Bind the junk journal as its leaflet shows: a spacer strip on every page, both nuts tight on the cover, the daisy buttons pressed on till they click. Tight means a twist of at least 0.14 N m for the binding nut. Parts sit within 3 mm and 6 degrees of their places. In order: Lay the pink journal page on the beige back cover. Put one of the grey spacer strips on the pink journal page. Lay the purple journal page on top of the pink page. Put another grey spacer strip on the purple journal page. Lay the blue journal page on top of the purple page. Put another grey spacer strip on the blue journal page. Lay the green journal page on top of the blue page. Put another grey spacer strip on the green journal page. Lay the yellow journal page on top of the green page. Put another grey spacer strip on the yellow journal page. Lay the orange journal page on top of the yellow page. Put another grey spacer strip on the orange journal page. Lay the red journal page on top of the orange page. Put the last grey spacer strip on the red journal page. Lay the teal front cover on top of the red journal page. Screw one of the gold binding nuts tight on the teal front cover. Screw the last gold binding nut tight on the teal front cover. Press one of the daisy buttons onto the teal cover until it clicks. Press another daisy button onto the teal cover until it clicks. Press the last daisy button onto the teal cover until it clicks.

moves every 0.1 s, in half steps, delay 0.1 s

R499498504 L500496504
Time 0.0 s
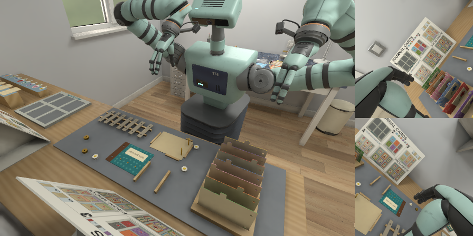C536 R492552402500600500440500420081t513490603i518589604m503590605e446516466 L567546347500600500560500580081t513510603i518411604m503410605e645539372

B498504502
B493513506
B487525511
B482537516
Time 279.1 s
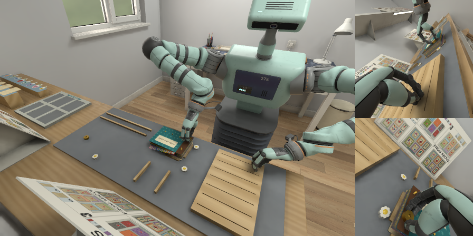C536 R516616380501600499437500423012t509527603i521550604m506552604e477545444 L573620347459591495591541508000t512457603i521460601m503460604e671547350

hold
R499504502500512500500
R499504502502546501500t512525489i496488495m498488494e522490453
R499504502503570499500
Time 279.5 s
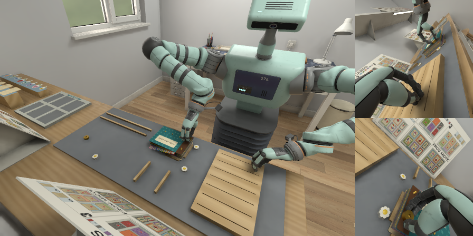C536 R516616380501600499434499425012t511527603i521550604m506552604e477545443 L573620347459591495591541508000t512457603i521460601m503460604e671547350

R500504500502550501500
hold
R499502508t494517492i499491497m500489496
Rt493508497
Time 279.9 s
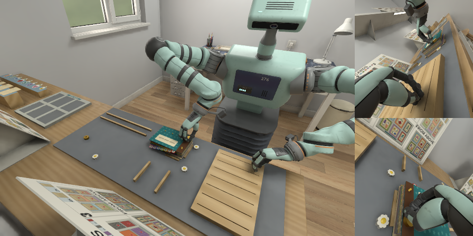C536 R516616379500600500414500449000t523542598i518545602m505548602e482543434 L573620347459591496591541508000t512457603i521460601m503460604e671547350

hold
Rm499491496
Rt494507497i499494498m499491497
Rt492497501i500500501m500498499
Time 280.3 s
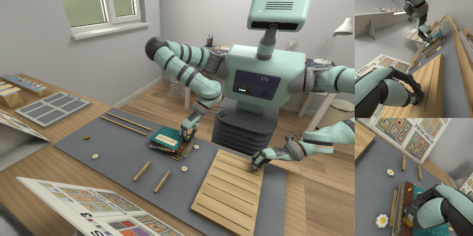C536 R516616379500600499414500449000t523543598i519545603m505548603e482543434 L573620347459591495591541508000t512457603i521460601m503460604e671547350

R502506507501502498500t492483505i501509502m501507501
Rt491476506i501514502m501511501
Rt491476506m501511501
Rt489473506i501508501m500507501
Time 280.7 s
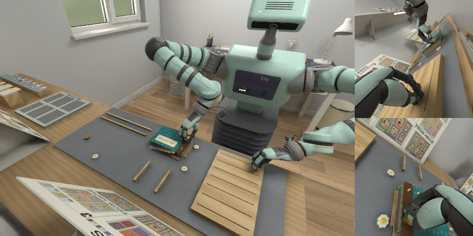C536 R516616379501600499414500450000t523540599i519552605m505554604e482543434 L573620347459591496591541508000t512457603i521460601m503460604e671547350

Rt488476504i501504501m500503501
Rt493492501i500504501
Rt498502500
Rt501506500
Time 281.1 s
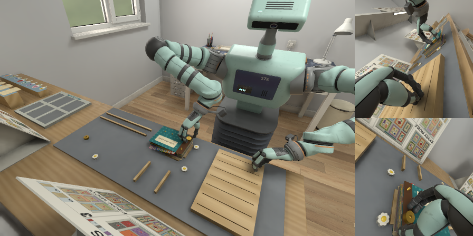C536 R516616380501600499414500450034t512513605i520558605m506560605e482543434 L573620347459591495591541508000t512457603i521460601m502459604e671547350

R497502503
R497494503i500505501 Li499500500
R497490503
Ri500501500
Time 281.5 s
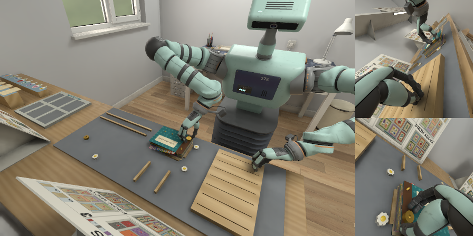C536 R516616380501600500414500450030t512518605i520561606m505560605e482543435 L573620347459591495591541508000t512457603i521460601m503460604e671547350

Ri500498500m500499500
hold
Lt496507502i501500500
Rt500501500i500498500
hold
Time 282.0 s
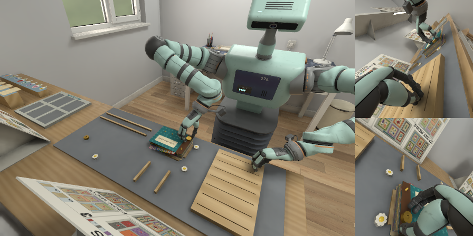C536 R516615380501600500413501450029t512518605i520560606m505560605e482542435 L573620347459591495591541508000t512457603i521460601m503460604e671547350

hold
R500496500
R500494500499500502500
R500494500
R499494502499488502500
R499496502500454500500
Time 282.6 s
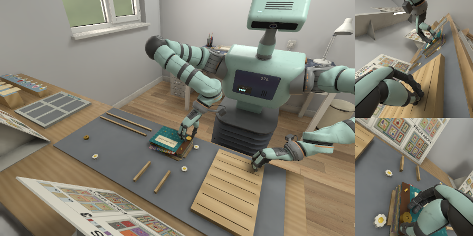C536 R516614380500600499413500450027t512519605i520559606m505560605e482542435 L573620347459591495591541508000t512457603i522460601m503460604e671547350

R499496502500428500500
R499498502500418500500
R499498502500416500500
R499498502500416500500
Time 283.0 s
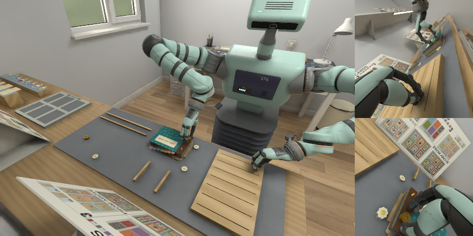C536 R516614380500600500445500417027t512519605i520559606m505559605e477543446 L573620347459591495591541508000t512457603i522460601m503460604e671547350

R500500500498428499500 Lm499498502
R500506500499462497500
R499510502
R500506500500498500500
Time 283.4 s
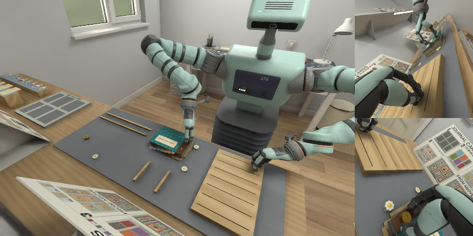C536 R516615380499600500490500401027t512519605i520559606m505559605e473545457 L573620347459591495591541508000t512457603i522460601m502460604e671547350

R502500501
Li499500500
hold
R500500500i500500499
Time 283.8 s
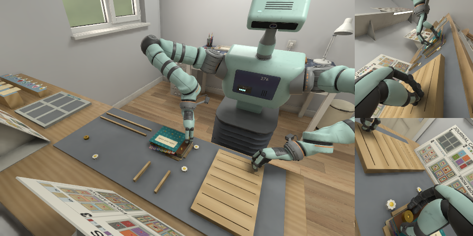C536 R516616380499600500491500400027t512520605i520559606m505559605e473546457 L573620347459591495591541508000t512457603i521460601m502460604e671547350

R500500500501500498500t501500499
R500502500i500501499
Ri500501500
hold
R499500502
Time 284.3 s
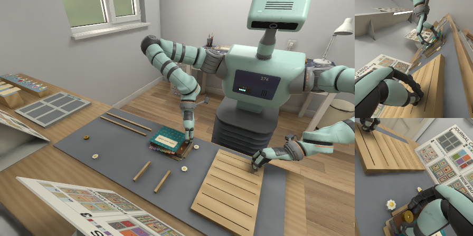C536 R516616380500600500491500400027t513520604i520559605m505559605e473546457 L573620347459591495591541508000t511457603i521460601m502460604e671547350

hold
Rt500503500i500496500m500496500 Li501500500
Rt500508500i500490500m500495500
Rt500509500i500492500
Rt500501501m500495500
Rt500497500i500497500m500495500
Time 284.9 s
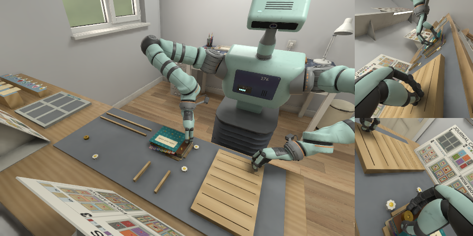C536 R516616380500600500491500400019t513523604i520553605m506557605e473546458 L573620347459591495591541508000t512457603i522460601m502460604e671547350

Ri500499500m500494500
Rm499494500 Li499500500
Rt501511498i499495499m499495498
Rt502522493i498490496m499491495
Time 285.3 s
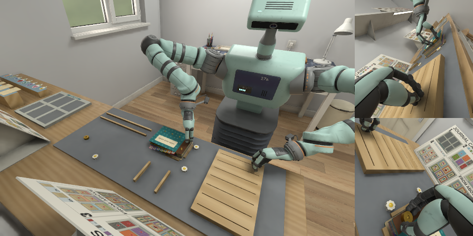C536 R516616380500600500491500400020t513521604i520551606m506555606e473546457 L573620347459591495591541508000t512457603i522460601m502460604e671547350

Rt503530488i497486494m499486492
R499502502500520500500t503527489i497486494m499490495
R499502502500564500500i497485494
R499500502501582498500i498485494
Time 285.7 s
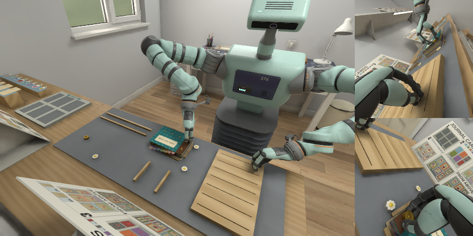C536 R516616380500600500479500402013t512526604i519551605m505551604e473546457 L573620347459591495591541508000t511457603i521459601m502460605e671547350

R497500501500552500500
R497500501
hold
Rt508524490
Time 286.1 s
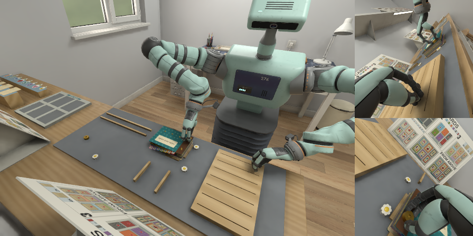C536 R516616380500600499449500414012t509526603i521549605m504551604e475546448 L573620347459591495591541508000t511457603i521459601m502460605e671547350

R497500501500516500500e506494483 Li500501500
R499500502500552500500t509523491i497487495m500491496 Lt496507502
R499500502502566501500
R499500502502540501500t510523491
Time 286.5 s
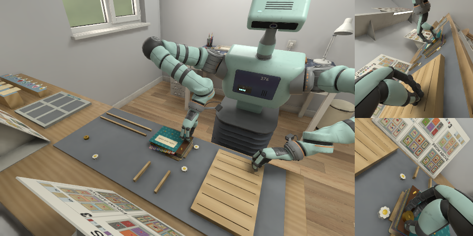C536 R516616380500600499430500428011t508526603i522549605m504551604e477545443 L573620347459591495591541508000t511458603i521460601m502460605e671547350

Rt511522492i496488495 Lt497507501i499499500
Ri496489495 Lt498502499i499502500m500499500
R497500503500502500500t512521492i496488495m501492496 Lt500496497i498505499m501502499
Lt504475481i496519491m502509494
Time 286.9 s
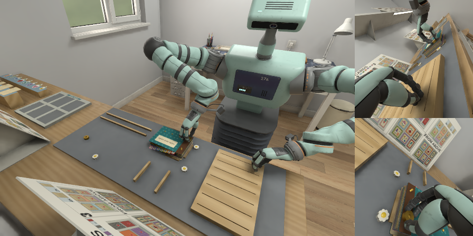C536 R516616380500600499423500436011t509526603i522550605m504551604e479544438 L573620347459591495591541508000t512457602i521460602m502460604e671547350

R499500502t510521492i496488495m501493497 Li496518491
Rt507516495i497491497m500495498 Lt504478484i497516492m501510494
Rt502506499i499497499m500498499 Lt504482487i499515492
Rt499500500i501500500m499500500 Lt504481487i499516491
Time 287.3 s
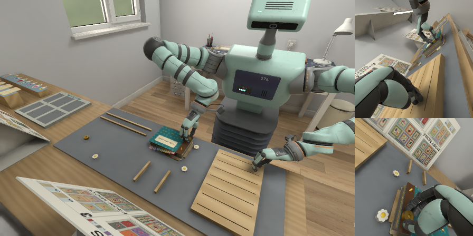C536 R516616380500600499423500437012t511526604i522550605m505551604e479544438 L573620347459591495591541508000t512452599i517465602m504460603e671547350

Rt500499500i500501500m500501500 Lt503483489i499514491m499508496
Rt500498500i500502500m500502500 Lt502489494i500509493m499505498
Rt501498500i500503500m500503500 Lt500496499i501503496m498502500
Rt501494500i500508500m500507500 Lt499503502i502498499m497496504
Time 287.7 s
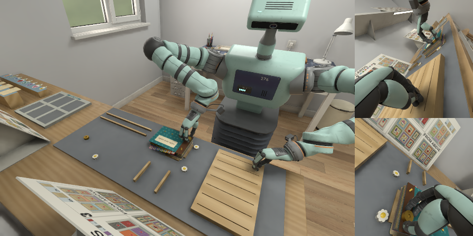C536 R516616380500600499423500437016t510524604i522551605m505553604e479544438 L573620347459591496591541508000t511454600i517466601m504465601e671547350

Rt502492500i499511500m500508500 Lt499509505i503494503m498494506
Rt503492500i498511500m501506501 Lm498494505
Rt503494500i497509500
Lt498509503i501497501
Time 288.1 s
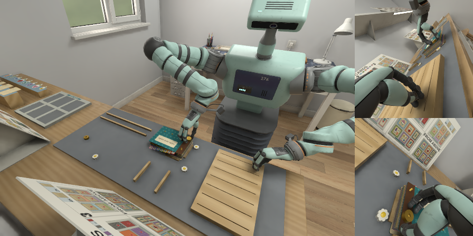C536 R516616380500600499423500437030t512518604i521560605m505560605e479544438 L573620347459591496591541508000t512455602i520462602m503465602e671547350

Rt501500501
R500496500t499502501i499500501
R497478501501500498500i500498501
R487460501501502498500t499502500i501496501
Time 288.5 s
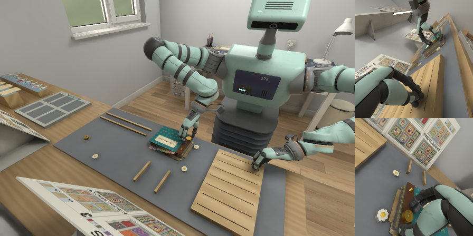C536 R516615380500600500423500437034t513516605i519565605m505560605e479544438 L573620347459591496591541508000t512455602i520461602m503465602e671547350

R454468504502506501500i501496500 Lt497509502
R421486506502510501500 Li501498501
R404496506500512500500
R401498507500512500500 Lt497508502
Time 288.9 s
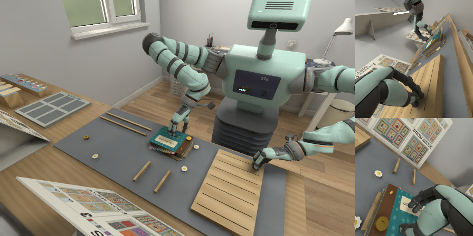C536 R506610381501600501420501440031t513517605i520561606m505560605e477542447 L573620347459591496591541508000t512455602i520461602m503465602e671547350

R401498507499512502500
R403498508499512502500
R403498508499512502500 Li501499501
R403500508499512502500
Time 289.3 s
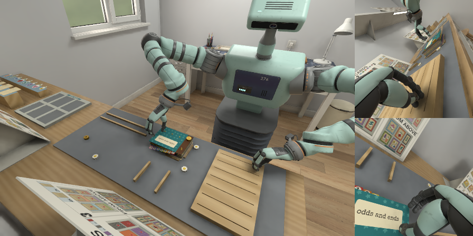C536 R481610383501600500414501449031t513518605i520561606m505561605e473544460 L573620347459591495591541508000t512456602i520461603m503465602e671547350

R403498508500514500500 Li502499501
R403498508500514500500 Li501498501
R403498508499512502500 Lt496508502
R403498508499512502500
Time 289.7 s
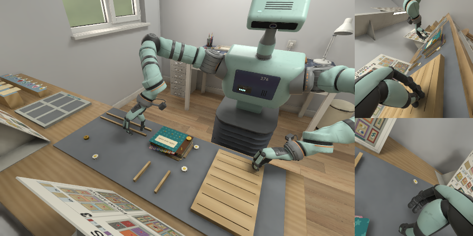C536 R462610385501600501410501456031t513518605i520561606m505561605e472546467 L573620347459591495591541508000t512456602i521461603m503465602e671547350

R404498506499512502500
R404498506499512502500 Lt496507502i501499500
R405496507499514502500
R405498507499514502500e499510474
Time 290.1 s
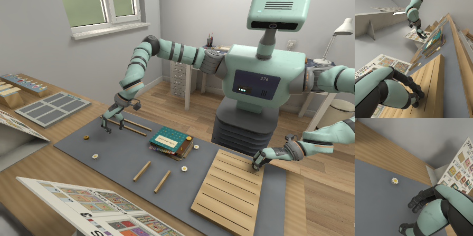C536 R438611387501600500406501466031t513518605i520561606m505561605e472548467 L573620347459591495591541508000t512456602i521460603m503465602e671547350

R404498506499512502500e499510468
R404498504499512502500
R409508504499512502500
R419522506499510502500
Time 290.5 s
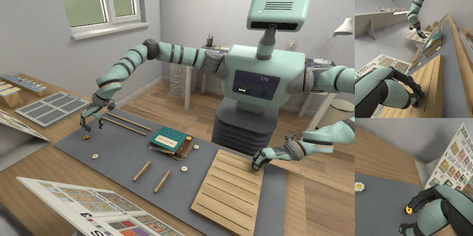C536 R416611389502600500403502475031t513518605i520561606m505561605e472551461 L573620347459591495591541508000t512456602i522460603m503465602e671547350

R445534505500508504500
R472540500 Li499500500
R490526498499502502500
hold
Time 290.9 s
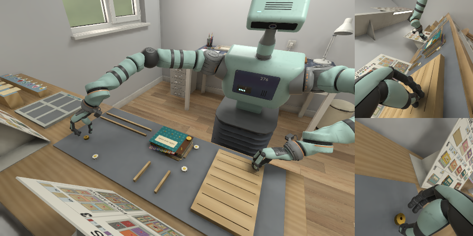C536 R405619389501600501402501480031t513518605i520561606m505561605e472558453 L573620347459591495591541508000t512456602i521460603m503465602e671546350

hold
hold
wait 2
R504496500
R505496498 Li501500500
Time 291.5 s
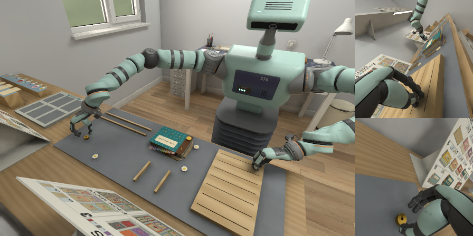C536 R405619389501600500402501480031t513518605i520561606m505561605e472558453 L573620347459591495591541508000t512456602i521460603m503465602e671547350

hold
hold
hold
R502508501499496502500
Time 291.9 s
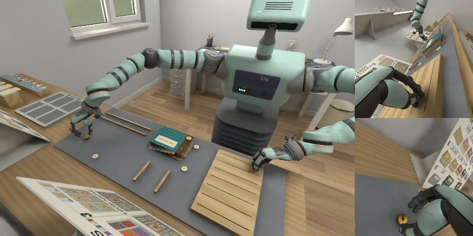C536 R405619389501600500402501480031t513518605i520561606m505561605e472558453 L573620347459591495591541508000t512456602i522460603m503465602e671547350

R504518500499494502500
R504520500 Li499500500
R502518501500498500500
R502510501
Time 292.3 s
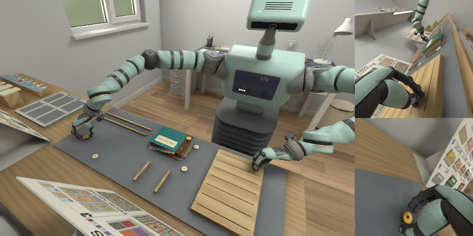C536 R405623389500600500403500478031t513518605i520561606m505561605e471560453 L573620347459591495591541508000t512456602i521460603m503465602e671547350

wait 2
Rt500503500i500496500m500497500
Rt500508500i500494500m500495500
Rt500510500m500495500
Rt500505500i500494500m500495500
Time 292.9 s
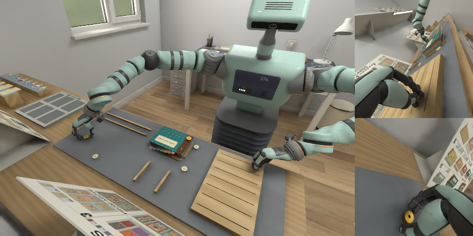C536 R405624389500600500403500477027t512519605i520559606m505558605e471561453 L573620347459591495591541508000t512456602i521460603m503465602e671547350

Rt500506500i500495500m500495500
Rt501504499i500498499m500499499
Rt501509498i500496499m500497499
Rt501513496i499495498m500496498
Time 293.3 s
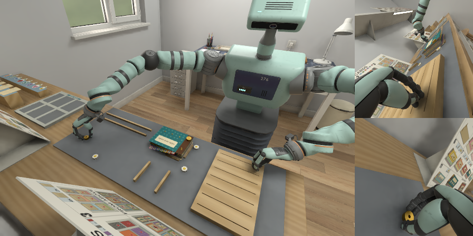C536 R406624389500600500403500477017t512523605i520553606m505553605e471561453 L573620347459591495591541508000t512456602i521460603m503465602e671547350

R500498500
R500480500500498500500m500495499
R502458501500494500500m499495498
R509434499499488502500i499494498
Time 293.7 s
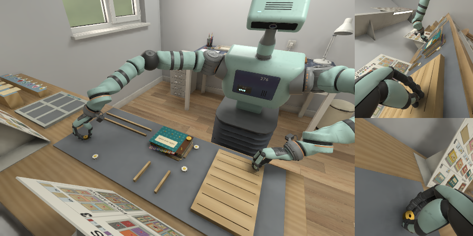C536 R405623389500600500403500477014t512526604i520552605m506553605e471560453 L573620347459591495591541508000t512457602i521460603m504466602e671547350

R520426499499482502500
R550448491500474500500 Li501500500
R581478484503468499500
R595492480501466498500
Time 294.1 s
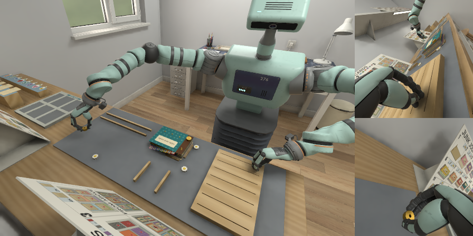C536 R411610388499600499407499463014t512526604i520552605m505553605e471553460 L573620347459591495591541508000t512457602i521460603m503465602e671547350

R597498481501464498500
R598498479500464500500
R598498479501464498500 Li499500500
R597498481501464498500
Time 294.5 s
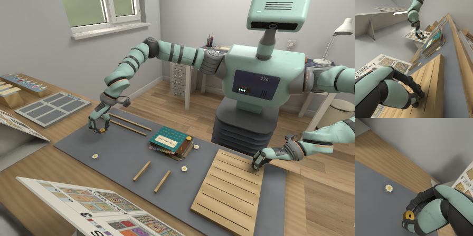C536 R431609383498600500420499440014t512526604i520552605m505553605e471550468 L573620347459591495591541508000t512457602i522460603m503466602e671547350

R597500481501464498500
R598500479499462497500
R595498480501462498500e502492494
R588500482501464498500
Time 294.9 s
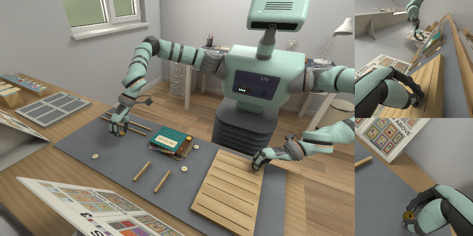C536 R449609379499600500436499423014t512526604i520552605m505553605e472549470 L573620347459591495591541508000t512457602i521460603m503465602e671547350

R584500483501464498500
R584500483501464498500
R582498482501464498500
R581498484501464498500
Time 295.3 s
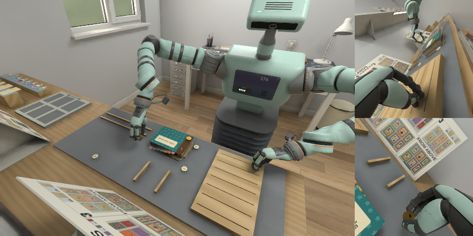C536 R470610375499600500463499407014t512526604i520552605m505553605e472548468 L573620347459591495591541508000t512457602i521460603m503465602e671546350

R581500484501464498500
R581500484501464498500
R581500484499464497500
R584500483498466499500e506496462
